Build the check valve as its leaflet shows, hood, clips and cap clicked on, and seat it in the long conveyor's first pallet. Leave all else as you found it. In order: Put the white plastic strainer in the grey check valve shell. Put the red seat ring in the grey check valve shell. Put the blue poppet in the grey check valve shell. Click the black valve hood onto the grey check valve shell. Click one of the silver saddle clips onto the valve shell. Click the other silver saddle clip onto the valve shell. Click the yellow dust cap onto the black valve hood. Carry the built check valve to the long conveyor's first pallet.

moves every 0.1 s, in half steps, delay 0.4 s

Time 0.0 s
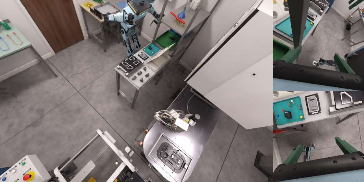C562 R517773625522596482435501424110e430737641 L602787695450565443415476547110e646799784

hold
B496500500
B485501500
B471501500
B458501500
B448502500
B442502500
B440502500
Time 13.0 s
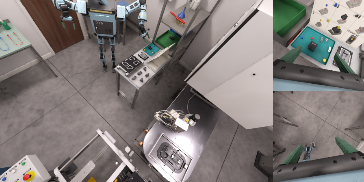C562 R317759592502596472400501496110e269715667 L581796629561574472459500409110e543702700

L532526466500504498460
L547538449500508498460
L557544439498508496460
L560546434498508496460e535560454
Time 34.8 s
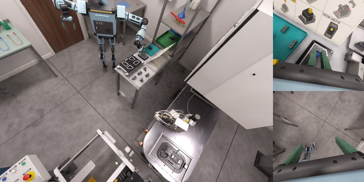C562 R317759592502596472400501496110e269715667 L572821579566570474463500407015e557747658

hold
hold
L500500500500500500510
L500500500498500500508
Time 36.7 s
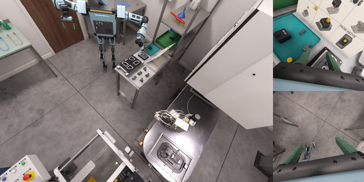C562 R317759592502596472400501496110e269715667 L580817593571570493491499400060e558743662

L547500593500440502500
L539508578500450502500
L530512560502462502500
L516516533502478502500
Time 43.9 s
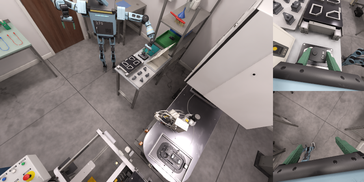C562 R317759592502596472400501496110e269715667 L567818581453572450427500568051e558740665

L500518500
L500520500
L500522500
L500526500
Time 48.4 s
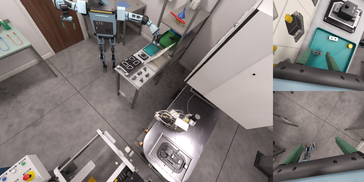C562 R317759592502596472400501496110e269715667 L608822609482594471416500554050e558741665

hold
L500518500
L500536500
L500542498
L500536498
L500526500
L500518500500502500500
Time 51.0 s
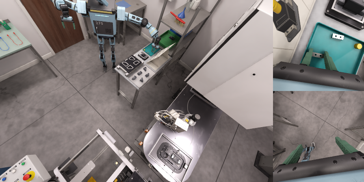C562 R317759592502596472400501496110e269715667 L608832609481594471416500554037e557749661

L470440466500462500500
L455472446500442502500
L451492443498438502500
L455496446498440502500
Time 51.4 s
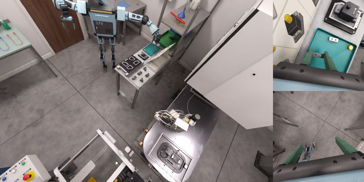C562 R317759592502596472400501496110e269715667 L607822608482594471415500552037e558741665

L457498450500444502500
L459500452500446500500
L461500454500446500500
L461500456498448502500
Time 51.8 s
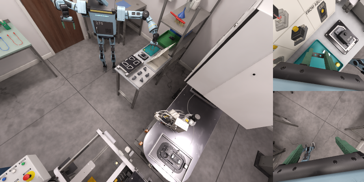C562 R317759591502596472400501496110e269715667 L598814597496594466401500513037e558728669

L460502458500450502500e503520486
L460502458500448502500e507544490
L457510454500444500500
L457518452500440500500
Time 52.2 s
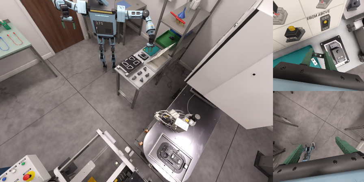C562 R317759592502596472400501496110e269715667 L589814587509594467403500474037e557724667

L470534468500454500500
L487542483500478498500
L496540494500492500500
L498528498
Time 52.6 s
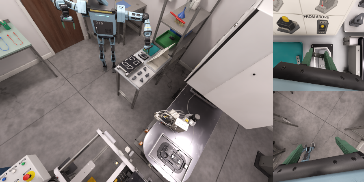C562 R317759592502596472400501496110e269715667 L580815577520594473421500439037e558734664

L500514500
hold
hold
hold
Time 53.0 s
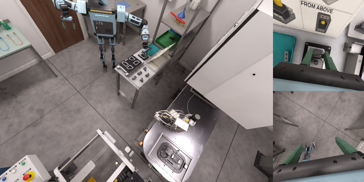C562 R317759592502596472400501496110e269715667 L577823574525594477432500427037e557754661

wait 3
L500506500
L502514500
L500516500
L500514500500500498500
L500516500
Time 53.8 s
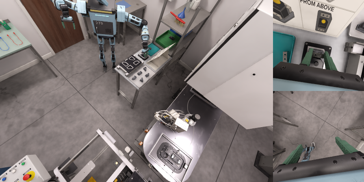C562 R317759592502596472400501496110e269715667 L577824574524594477432500427037e556755661

L500516500
L500518500
L500522500
hold
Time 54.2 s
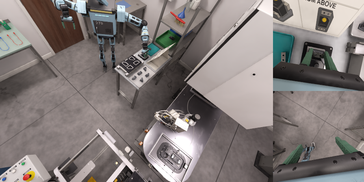C562 R317759592502596472400501496110e269715667 L577827574525594477432500427037e556757661

hold
L500510500
L500502500
L500496500
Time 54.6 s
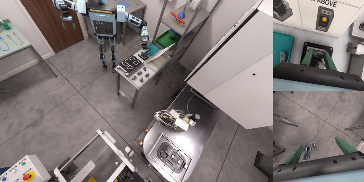C562 R317759592502596472400501496110e269715667 L577828574526594476432500427037e556758661

L500490500
hold
hold
hold
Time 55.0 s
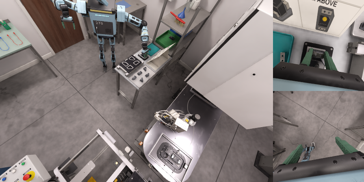C562 R317759592502596472400501496110e269715667 L577828574526594477432501427037e556758661

hold
hold
L498498500
hold
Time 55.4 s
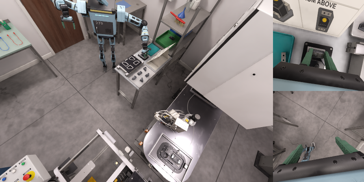C562 R317759592502596472400501496110e269715667 L577827574525594477432500427037e556757661

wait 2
L500506500
L500508500500500500510
L500508500500500502508
hold
L500500500500500500500
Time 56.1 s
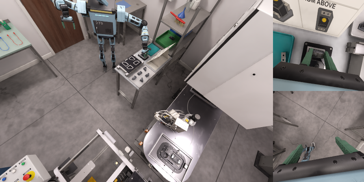C562 R317759592502596472400501496110e269715667 L577827574525594477432500427037e556756661

hold
hold
hold
hold
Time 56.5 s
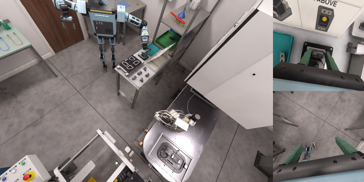C562 R317759591502596472400501496110e269715667 L577828574525594477432500427045e556757661

hold
L500472500
L502446502500502500500
L509440512494518498500
L509456522490534499500e513354519
L509464524486542499509e498344506
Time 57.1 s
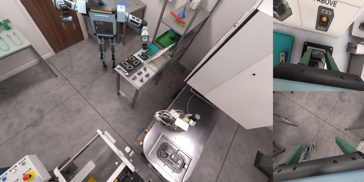C562 R317759592502596472400501496110e269715667 L577828574525594477432500427045e556757661

L512480527486544499500e490382507
L514494529486544499500e491432515
L516498529484542499500e495470524
L516496527486538497500e498490534
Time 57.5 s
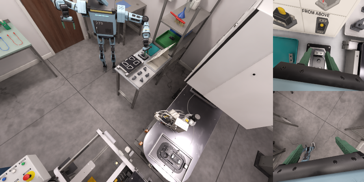C562 R317759592502596472400501496110e269715667 L578817576522593470423498436045e558738664

L514500527488536497500
L509502525488536499500
L509500524488538499500
L507500526488540499500
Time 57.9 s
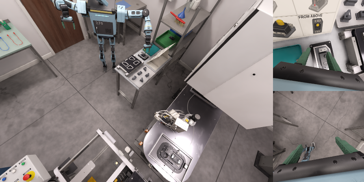C562 R317759591502596472400501496110e269715667 L581814582511589455407493464054e557721667

L510500527488540499500
L510500529486542497500
L510502535484548497500
L512502541482554497500
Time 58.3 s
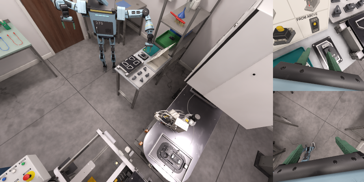C562 R317759592502596472400501496110e269715667 L583814588499584446401493490054e557724675

L512514539482552497500
L510530533484546497500
L505534520490528499500
L502526506496512498500
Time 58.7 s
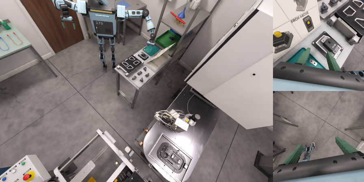C562 R317759592502596472400501496110e269715667 L585814595482578440403494522054e557729679

L500516502
hold
hold
hold
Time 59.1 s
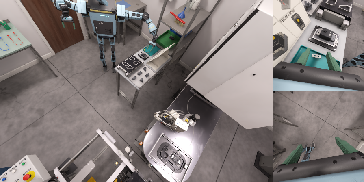C562 R317759592502596472400501496110e269715667 L588819601464571440414500552054e558736674

hold
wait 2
L500518500
L500534500
L498540498
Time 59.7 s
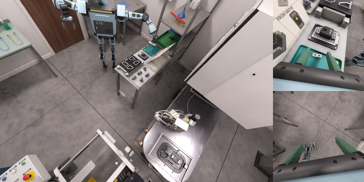C562 R317759592502596472400501496110e269715667 L588821602463572441415500553054e558737673

L500536500502498500500
L500526500
L500516500
L500508500
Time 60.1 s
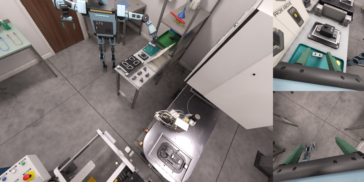C562 R317759592502596472400501496110e269715667 L587826602463572441415500553054e558739671

hold
hold
L500500500500500500460
L500500500500500500460
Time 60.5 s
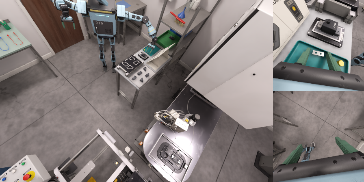C562 R317759592502596472400501496110e269715667 L587831602464572441415500552054e558742668

L500500500500500500460
L500500500500500500462
hold
hold
L500474500
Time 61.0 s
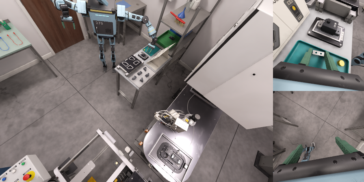C562 R317759592502596472400501496110e269715667 L587831602464572441415500552037e558742667

L498444500
L494420496500490500500
L483418489500476500500
L473444482500458500500
L463474476498444502500
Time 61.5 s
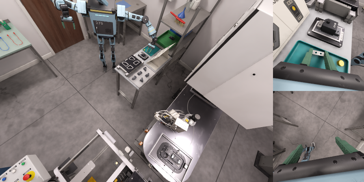C562 R317759591502596472400501496110e269715667 L587829601463572441415500552037e558741669

L458492474498436502500
L459498476500436500500
L461500478500440500500
L465500478500442500500
